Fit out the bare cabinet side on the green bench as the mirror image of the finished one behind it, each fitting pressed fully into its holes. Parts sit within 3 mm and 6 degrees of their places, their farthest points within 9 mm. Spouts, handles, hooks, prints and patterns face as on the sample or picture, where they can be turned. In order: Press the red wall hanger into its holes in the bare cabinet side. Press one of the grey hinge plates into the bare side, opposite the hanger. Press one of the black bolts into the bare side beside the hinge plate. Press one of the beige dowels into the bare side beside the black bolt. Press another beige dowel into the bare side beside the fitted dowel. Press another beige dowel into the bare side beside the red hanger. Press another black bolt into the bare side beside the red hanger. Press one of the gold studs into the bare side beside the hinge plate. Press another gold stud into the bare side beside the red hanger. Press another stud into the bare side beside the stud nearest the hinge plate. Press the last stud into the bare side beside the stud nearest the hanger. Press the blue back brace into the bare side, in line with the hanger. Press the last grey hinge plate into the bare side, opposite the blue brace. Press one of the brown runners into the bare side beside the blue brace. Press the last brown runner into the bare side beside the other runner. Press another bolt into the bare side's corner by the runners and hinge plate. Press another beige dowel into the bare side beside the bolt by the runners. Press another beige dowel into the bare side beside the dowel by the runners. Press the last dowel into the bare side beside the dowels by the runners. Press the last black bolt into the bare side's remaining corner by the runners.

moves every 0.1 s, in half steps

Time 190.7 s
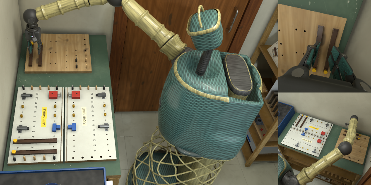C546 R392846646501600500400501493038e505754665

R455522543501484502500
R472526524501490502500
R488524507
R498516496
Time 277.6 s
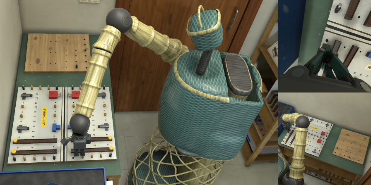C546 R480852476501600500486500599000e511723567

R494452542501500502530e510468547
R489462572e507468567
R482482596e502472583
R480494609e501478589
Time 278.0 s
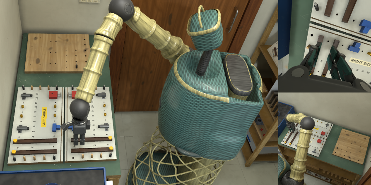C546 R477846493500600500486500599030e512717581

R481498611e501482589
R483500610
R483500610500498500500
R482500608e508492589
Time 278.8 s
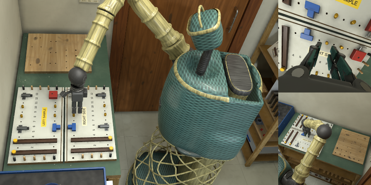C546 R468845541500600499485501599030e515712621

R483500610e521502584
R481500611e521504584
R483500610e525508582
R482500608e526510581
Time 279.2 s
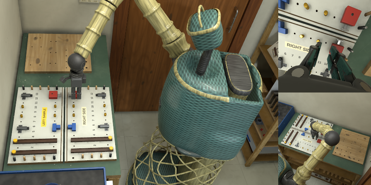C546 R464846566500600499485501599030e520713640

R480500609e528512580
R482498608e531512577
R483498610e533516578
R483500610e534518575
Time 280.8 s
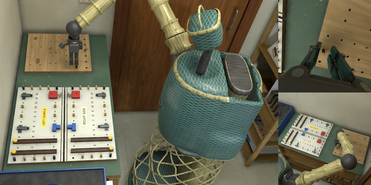C546 R453849632500600500484500599030e541728686

hold
hold
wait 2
R502522499
R502544499
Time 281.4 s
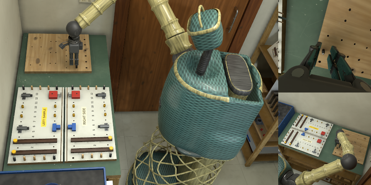C546 R453850632500600500484500599030e540729685

R502544499
R502528499
R501514497
Re498508505
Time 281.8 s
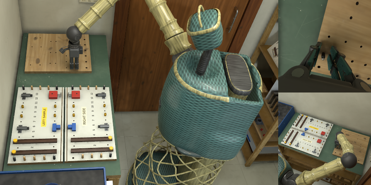C546 R453857632500600500484500599030e537730684

R499502498
hold
hold
R502498499500500500470
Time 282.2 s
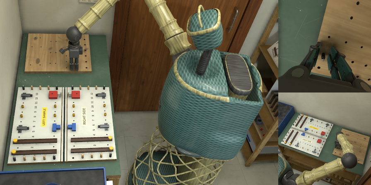C546 R453858632500600500484500599030e537731685

hold
R500500500
hold
hold
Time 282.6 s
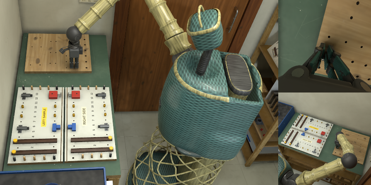C546 R453858632500600500484500599010e537731685

hold
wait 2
R500488500
R502472499
R501454497
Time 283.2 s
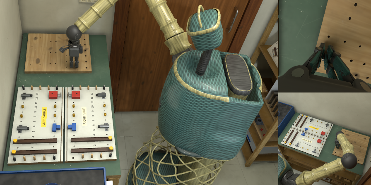C546 R453855632500600500484500599010e538730685

R501442490
R505444459e510474485
R508454423e492470465
R509474399e473468446
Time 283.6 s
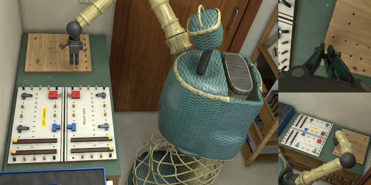C546 R454844624500600500484500599010e540724681

R510492390500502500500e464472438
R509500388e459478433
R510500390e461480433
R511500387e462482430
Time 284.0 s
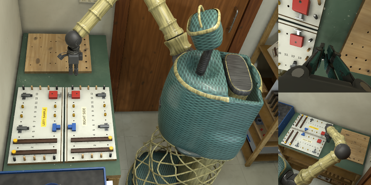C546 R457843600500600501485499599010e531718666

R511500387e462484427
R509500388e463486424
R510500390e465488423
R510500390e467490422
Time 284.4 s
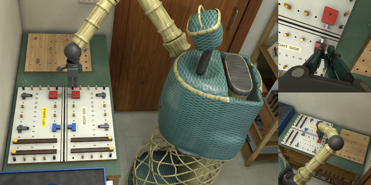C546 R459843575500600501485499599010e523715649

R509500388e469492419
R509498388e471494418
R512500389e474496419
R512500389e475498418
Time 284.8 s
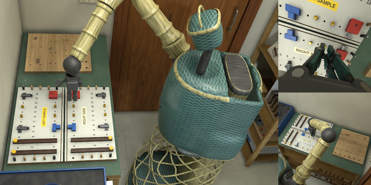C546 R461842551500600500485500599010e517713630

R510500390e479502416
R508500390e482504417
R510500390498502501500e483506416
R512500389e485508415
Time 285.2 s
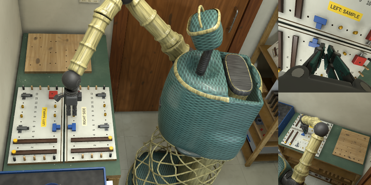C546 R463843526500600500486500599010e512714610

R512500389e486512416
R510498390e489514417
R510498390e492516415
R510500390e494518414
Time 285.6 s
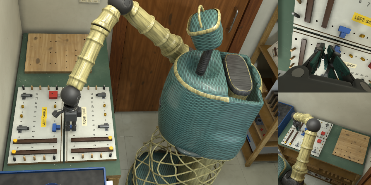C546 R466842502500600500486500599010e510717591

R511502391e495522416
R511508396e496526418
R509516404e496530422
R506532433e494530439
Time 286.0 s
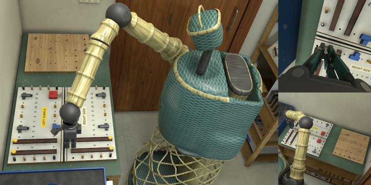C546 R468844479500600500486500599010e509723572

R504544461e490530457
R501542486e490522478
R499528498e492514490
R498512501e496506497
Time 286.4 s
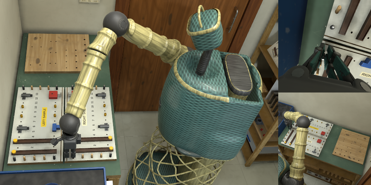C546 R469853474500600500486500599010e507728566

Re498502501
hold
hold
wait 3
R501504502
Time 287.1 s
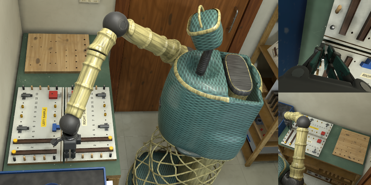C546 R469853474500600500486500599010e507728566

R501508502
R503510501
R503510501
R500510500
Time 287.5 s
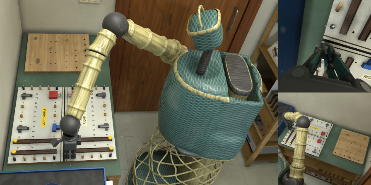C546 R469855474500600500486500599010e507729566

R500510500
R500508500
hold
hold
hold
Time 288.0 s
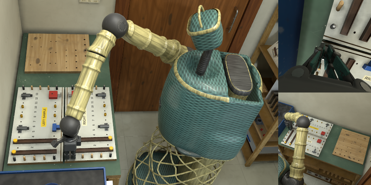C546 R469857474500600500486500599010e507730565

R500506500
R500512500
R500514500
R500518500
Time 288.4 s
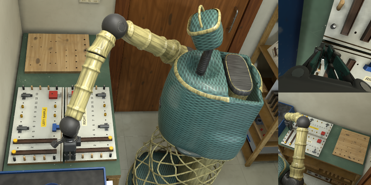C546 R469857474500600500486500599010e506730565

R500524500
R500528500
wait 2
R500528500
hold
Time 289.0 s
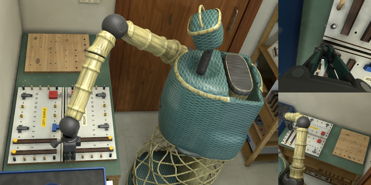C546 R469858474501600500486501599010e506731565

R500526500
R500514500e501502497
R501500502e503496501
R501498502e504494500
R500496500e502496499
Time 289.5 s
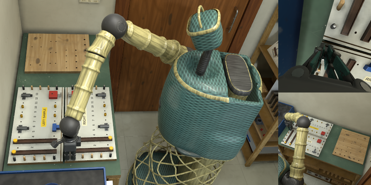C546 R469858474500600500486500599010e506730565

hold
hold
hold
R500496500501500502513
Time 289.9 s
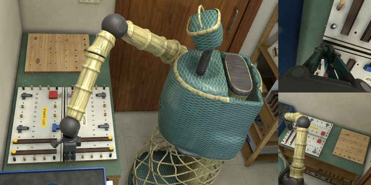C546 R469858474500600500486500599010e506730565

hold
R500496500500500500500
hold
R501496502
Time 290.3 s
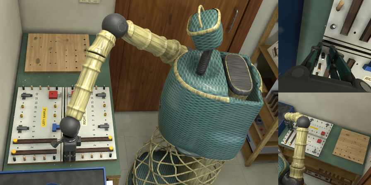C546 R469857474500600500486500599023e506730565

R503470501
R505440504500500500540
R514422522500500500540e521454539
R526416543500500500540e527442558
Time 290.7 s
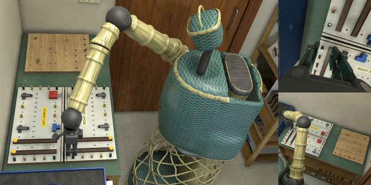C546 R471844477499600500486500599052e510723570

R535422560500500500540e533438569
R542430568500500500540e538440573
R546434571502500499533e539442575
R546434571
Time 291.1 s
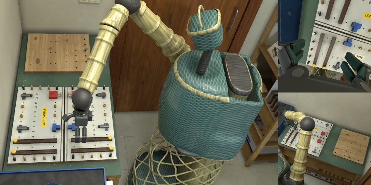C546 R480828492499600500486500599112e518709585

R543436570
R540442565
R534452554e533472564
R526462543e524480553
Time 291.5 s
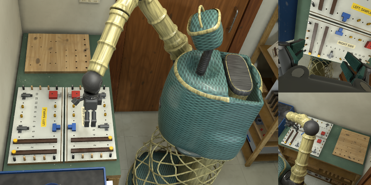C546 R488816505499600500486500599112e527700601

R517474532
R512482518
R507492508
hold
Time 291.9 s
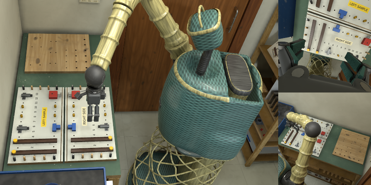C546 R490813509499600500486500599112e530697606

hold
hold
hold
hold
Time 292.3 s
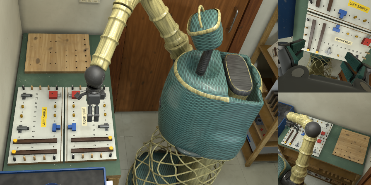C546 R490813509499600500486500599112e530697606

hold
hold
hold
hold
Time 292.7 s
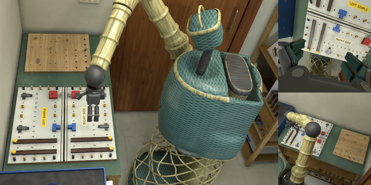C546 R490813509499600500486500599112e530697606

done
